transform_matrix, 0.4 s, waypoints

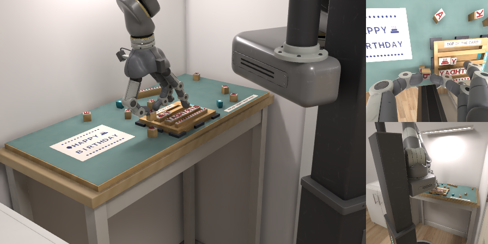R 382 267 944, 3 -9 -100, 34 -93 10, 14, tips 0 -21 158, 30 95 176, 0 16 161, -30 95 176. Base. Camera -675 661 1387, 84 -38 -39, -42 -91 -1
matrix: 0.939 0.342 0.032 0.382 0.344 -0.935 -0.090 0.267 -0.001 0.096 -0.995 0.944; gripper: 0.014; thumb: 0.000 -0.021 0.158; index: 0.030 0.095 0.176; middle: 0.000 0.016 0.161; ring: -0.030 0.095 0.176
base: 0.000 0.000 0.000

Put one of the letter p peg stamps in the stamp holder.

matrix: 0.952 -0.305 -0.029 0.411 -0.306 -0.946 -0.104 0.229 0.004 0.108 -0.994 0.944; gripper: 0.000; thumb: 0.000 -0.016 0.156; middle: 0.000 0.008 0.157; ring: -0.030 0.095 0.177
